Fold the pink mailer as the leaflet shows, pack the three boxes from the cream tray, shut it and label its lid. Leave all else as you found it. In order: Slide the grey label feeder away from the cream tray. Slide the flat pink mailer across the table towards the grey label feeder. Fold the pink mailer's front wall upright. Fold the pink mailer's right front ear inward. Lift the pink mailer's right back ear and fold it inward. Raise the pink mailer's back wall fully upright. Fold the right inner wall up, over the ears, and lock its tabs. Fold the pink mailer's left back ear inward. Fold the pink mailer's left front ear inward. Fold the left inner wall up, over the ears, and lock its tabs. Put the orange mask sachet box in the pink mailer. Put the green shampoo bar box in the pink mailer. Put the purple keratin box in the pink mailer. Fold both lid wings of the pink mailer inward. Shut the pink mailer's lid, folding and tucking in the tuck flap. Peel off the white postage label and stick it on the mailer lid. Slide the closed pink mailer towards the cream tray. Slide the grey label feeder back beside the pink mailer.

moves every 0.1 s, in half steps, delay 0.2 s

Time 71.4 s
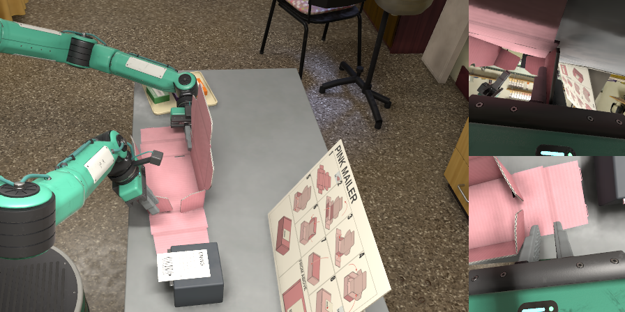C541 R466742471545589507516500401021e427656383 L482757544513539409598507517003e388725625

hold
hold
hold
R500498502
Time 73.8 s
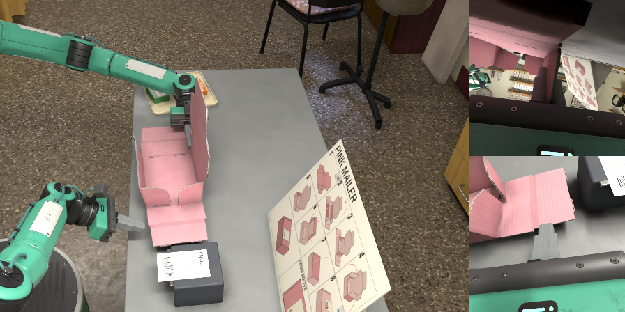C541 R458752461589543518520500402000e414691368 L482755545514529405599506516003e386729624

R552502514508498459500e509550524 L498496502495500497500
R568484518506498471500e516522522 L498498500
R566480515504500478500e520510522
R556482515505500485500e522502523
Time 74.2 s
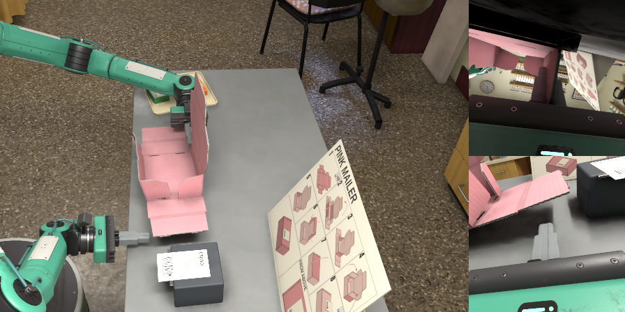C541 R465757462598508520520500402000e416702373 L482754546514524404599506516003e386730623

R546486515510500490510
R527474518532500502508 L498504498506500499500
R508456520560500514519e497498495 L499512496516500501500
R494446521581498522500e490496488 L499516496520500502500
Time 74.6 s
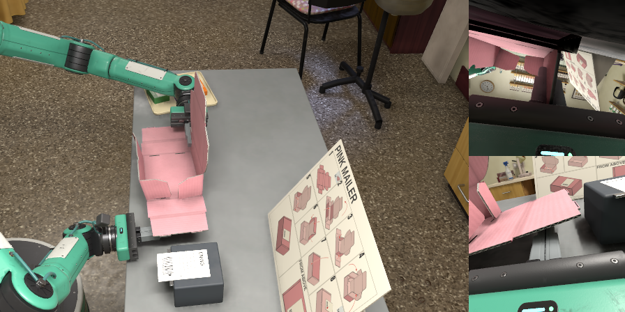C541 R477754465598497520520505402010e419703377 L482754545514524404599506516003e386729624

R489448526589496524531e490498488 L499516496522500504500
R485466536583496525500e496512501 L498514498518500502500
R482488549575494523511e499532514
R480502557550496514500
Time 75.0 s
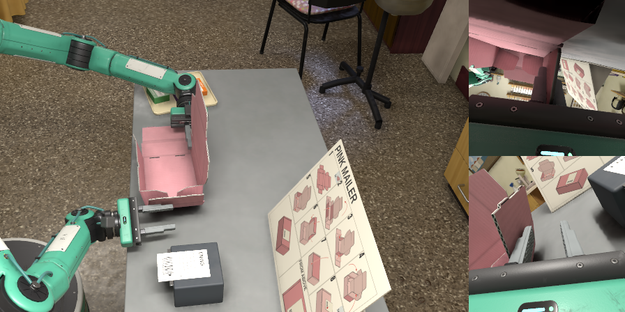C541 R476744470598501521517560422052e417704375 L483757544513538408598506517003e388725625

R482504562523498507505e515548540 L498504502502500500500
R486504560500502498500 L498504502502502500500
R495504556487504493500 L498504502502506498500
R518502544483502495500 L498504502502506498500
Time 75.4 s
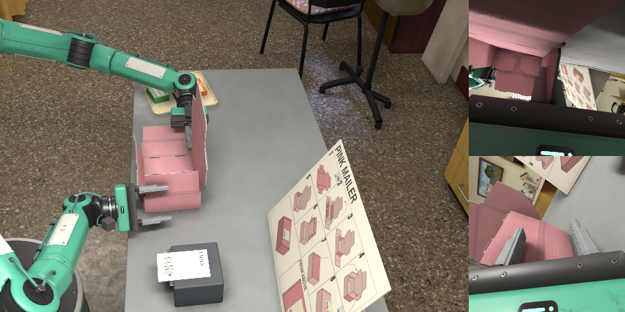C541 R473744482597503524511582444066e419713382 L483757544513539409598506516003e389725625

R539502530486498497500 L498504500502506498500
R536502515 L496504497500506500500
R517500505496498499500
hold
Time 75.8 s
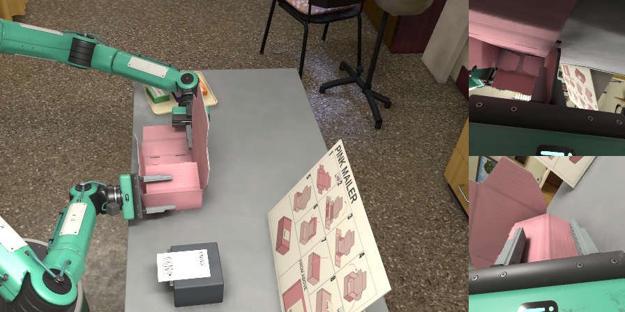C541 R478745490597502523514576437066e423715389 L483757545509539408599506513003e390725624

hold
R511498506e509490504 L491506494502508498500
R518498510498498502500 L489506494502510498500
R516498509 L491506494500510500500
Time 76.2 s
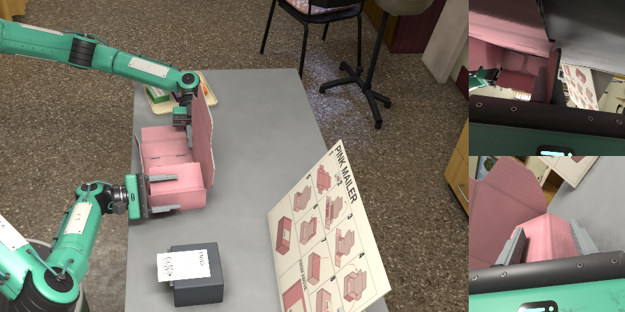C541 R478745490597502523514576436066e424714389 L483757545509539408599506513003e390724623

hold
hold
hold
R501502504490496500500
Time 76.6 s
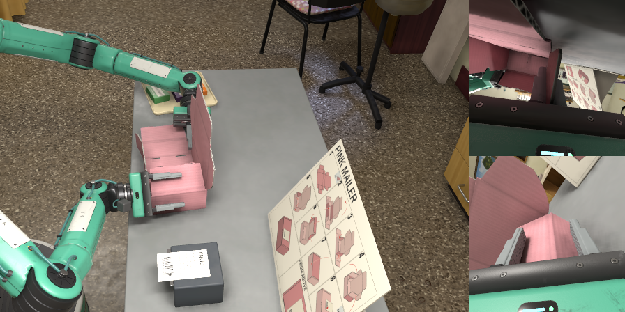C541 R481744491597502524514576436066e425714390 L483757545507539408599506510004e391724623

R503506507475492501497
R502510511453488503500e518464502
R502512511436486504491e526450505
R500514508425486508500e529444510
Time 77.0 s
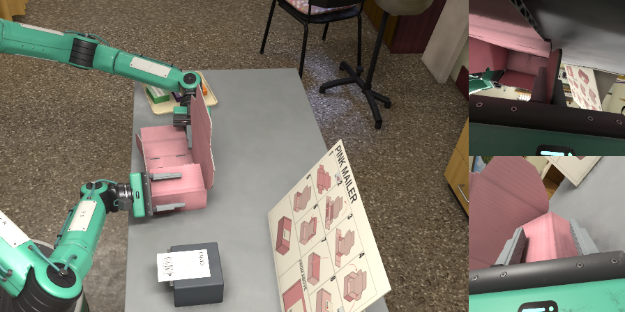C541 R481745492596506527516568428063e426710390 L483757545507539408599506510004e391724623

R497518504424486513493e529442516
R496522501429488518500e531442518
R497526495438490524491e527448520
R496528491453492531500e521450516 L493506496502502500500
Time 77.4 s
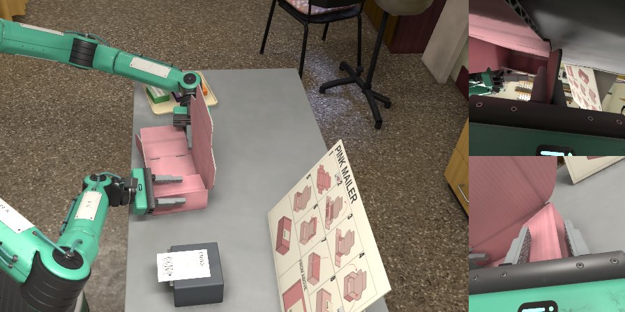C541 R480749493592529526521521404050e432699393 L483757545507539408599506510004e391724623

R494530487464496538491e518450512 L495506497502500500500
R494526487475498542500e513454507 L496504497502500500500
R496520487483498546495e508456502 L498504498502500500500
R504514491487500546500e509456506
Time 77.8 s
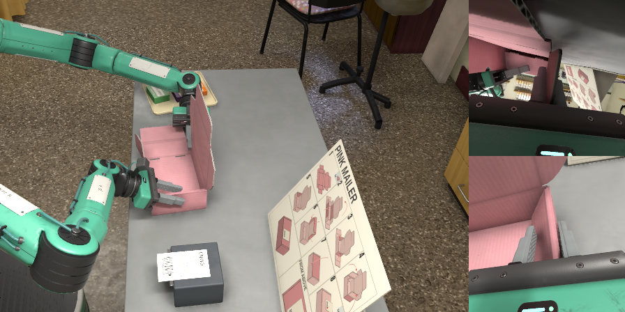C541 R480754492583553519522501402032e436690395 L483757544508539408599506511004e390725623

R513510494489500545500e512454513
R529512498493500533500
R539512498496502522500
R529510496496502511500
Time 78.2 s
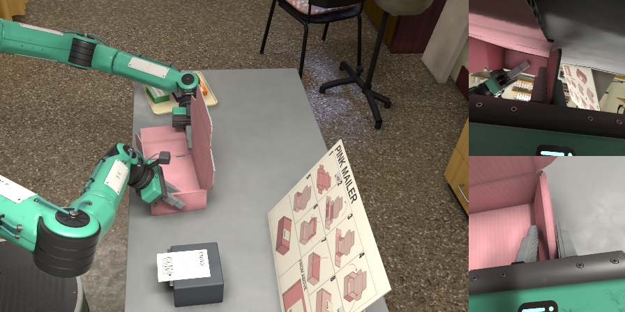C541 R481756492562577515523500403027e438681397 L483757544509539408599506512004e390725623

R515504495
hold
hold
R505504495
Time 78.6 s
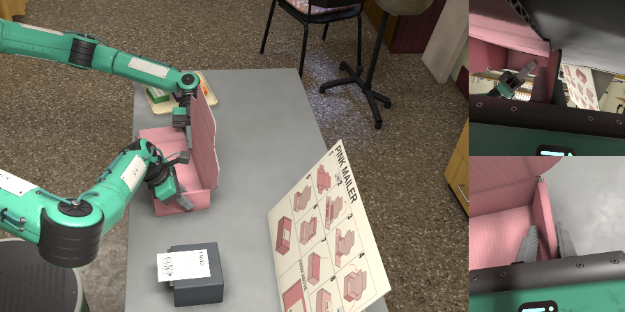C541 R485758492555582513523501403027e438680399 L483757544510539408599506513004e390725623

R505506495498500498482
R505508495
hold
R503508495494502499500 L494504499
hold
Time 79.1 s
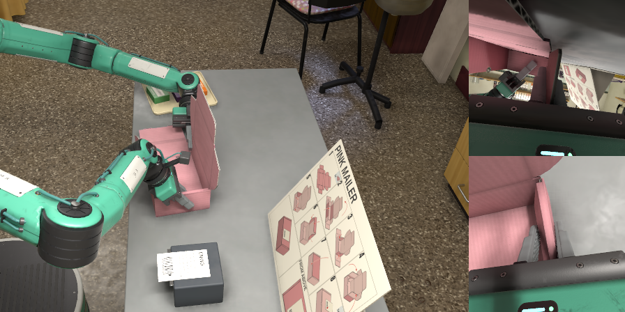C541 R486757492555582516523503403018e438681397 L483757544510539408599506513004e390725623

hold
R500512498 L494504499502504500513
R500518498
R500528498 L494502499500504500526
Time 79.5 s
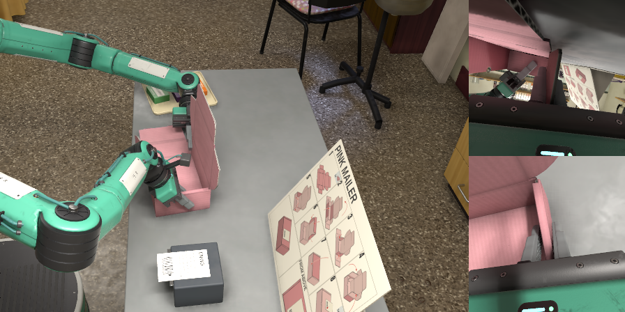C541 R486757491555582516523504403016e438681397 L483757544510539408599506513004e390725623

R500538498 L500498500
R500546498 L501500504500500500505
R500554498 L498496522500494498500
R500562498e510522522 L491492543501488494505
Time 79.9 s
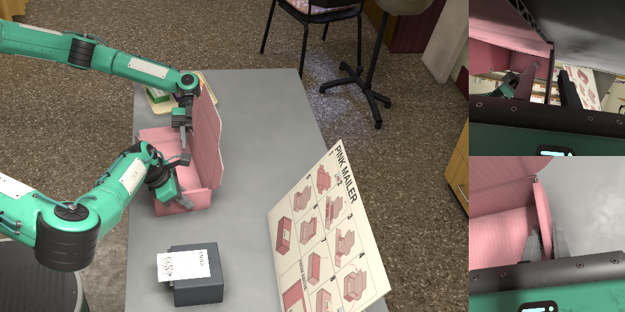C541 R486757491555582516523503403016e438681397 L482757544508539408599506511039e390725623

R500568498 L489490557502486492500
R504502503500500500500 L505504497500502502500
R504504501
R508504500
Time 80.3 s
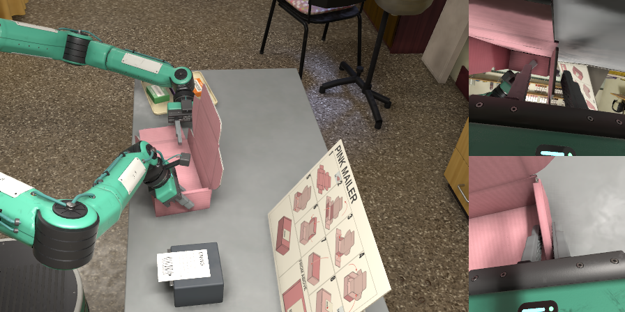C541 R486757491556581516524503403015e438681397 L480755552517540410598501519044e385725628

hold
R492504498496500499496
hold
hold
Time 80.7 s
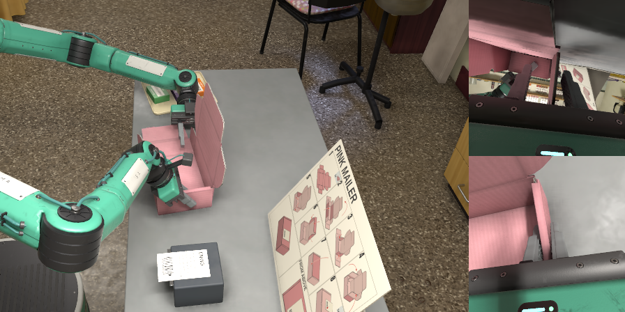C541 R487757492556581517524504403012e438681397 L482757548512539409599504515044e387725627

R494546491492502500500 L490492529501492494500
R491584486489502502500e509536526 L481484553500484490500
R489592485489504502500 L487490546
R504504501500500502500 L507506497500500502500
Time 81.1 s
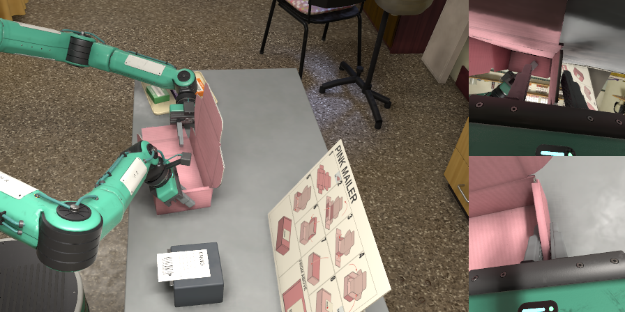C541 R486757492557581515524502403010e438682399 L480755552517540410598501519044e382725632

R506506499501500504500
hold
hold
hold
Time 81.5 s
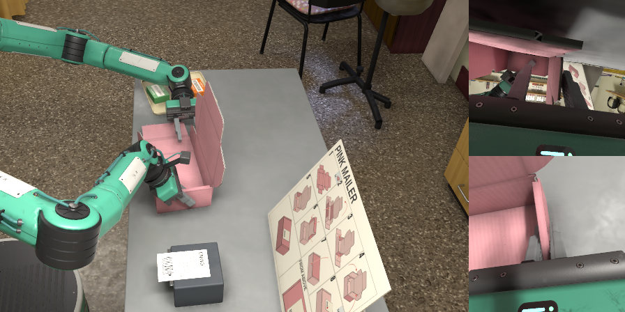C541 R488758493557580516525502403009e438682398 L481756553518539410598502520044e382725631

R495512497500500500496
R497520495e501506504
R495528495
R495536495500500500509
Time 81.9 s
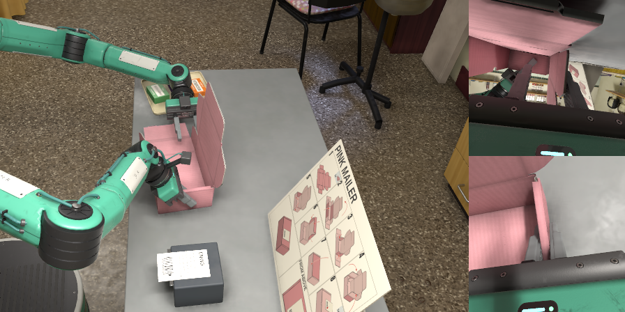C541 R487758493558580515524501403008e438682399 L480755553518539410598501520044e382725631

R495542495
R497544495
R497544495
R499544496
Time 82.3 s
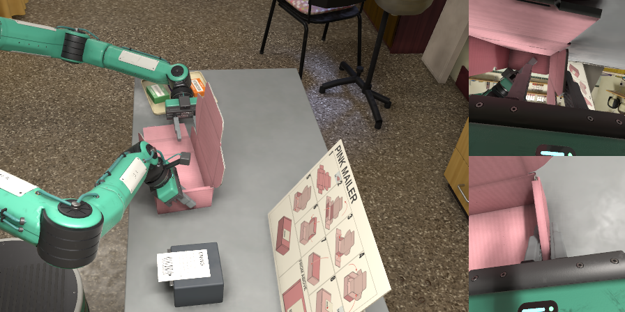C541 R487759493558580515524501403009e438683399 L479755553518539410598501520044e382725631

R499548496
R499552496
hold
hold
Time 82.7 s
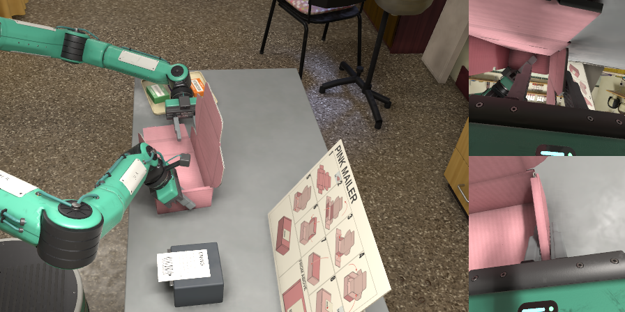C541 R487760493557581515524500403010e439683400 L479755553518539410598501520044e382725631

hold
hold
hold
hold
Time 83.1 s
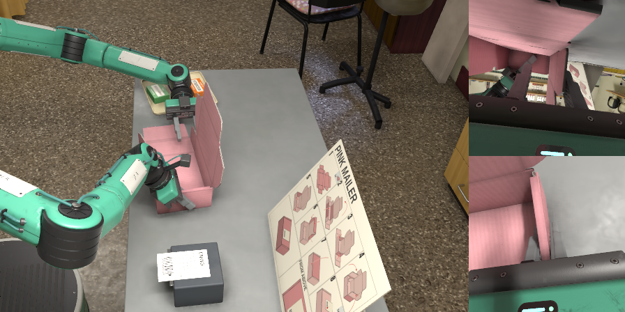C541 R487760493557581514524500403009e439683400 L479755553518539410598501520044e382725631

hold
R499530496
R499514496
R499510496e498504498
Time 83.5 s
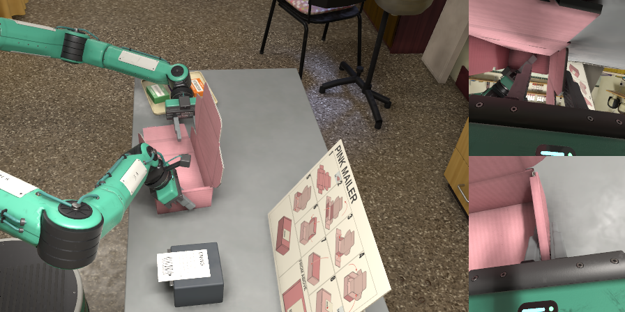C541 R487760493557581514524500403009e439683400 L479755553518539410598501520044e382725631

Re500502500
hold
hold
R487508495500504498500 L496498507500502498500
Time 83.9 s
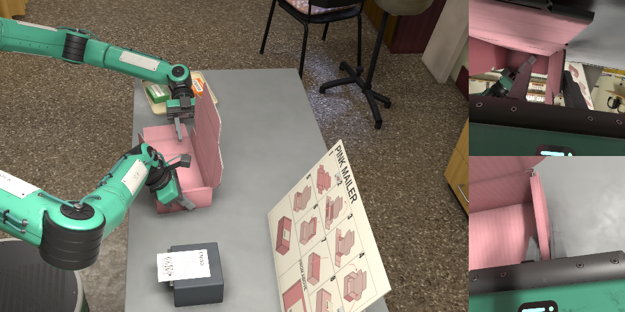C541 R487760493557581515524501403009e439682399 L480755553518539410598501520044e382725631

R475508493500508498500 L493498513
R467508493501510496500 L493498517500502498500
R468508496501508496500 L491498515500502498500
R480508496 L494498511
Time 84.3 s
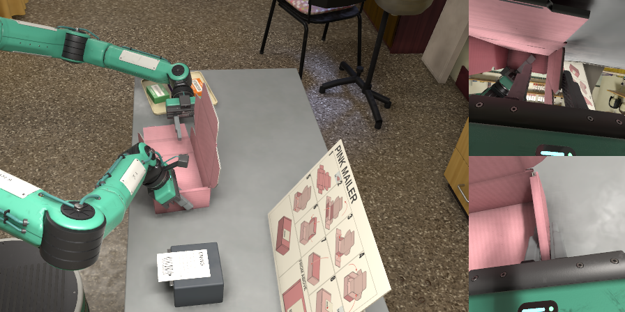C541 R484760492557581513521501402009e438683399 L479755555518539410598500519044e381724632

R491510496 L497498504500502500500
R496512497501502496500
hold
hold
